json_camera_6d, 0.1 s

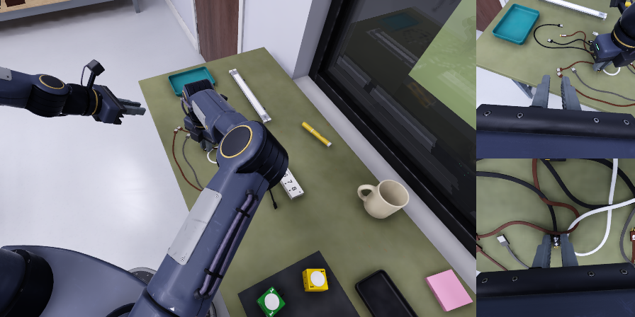R -104 -40 840, -3 54 84, 84 47 -27, 14. L -284 -142 731, 54 -5 84, 66 64 -39, 17. Camera 702, 3 -54 -84
{"right": {"position": [-0.104, -0.040, 0.840], "rotation": [0.539, -0.699, 0.470, 0.842, 0.466, -0.273], "gripper": 0.014}, "left": {"position": [-0.284, -0.142, 0.731], "rotation": [0.523, -0.765, -0.376, 0.662, 0.642, -0.387], "gripper": 0.017}}

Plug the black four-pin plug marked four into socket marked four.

{"right": {"position": [-0.103, -0.040, 0.842], "rotation": [0.540, -0.702, 0.465, 0.841, 0.469, -0.269], "gripper": 0.000}, "left": {"position": [-0.284, -0.143, 0.730], "rotation": [0.523, -0.765, -0.376, 0.662, 0.642, -0.387], "gripper": 0.017}}
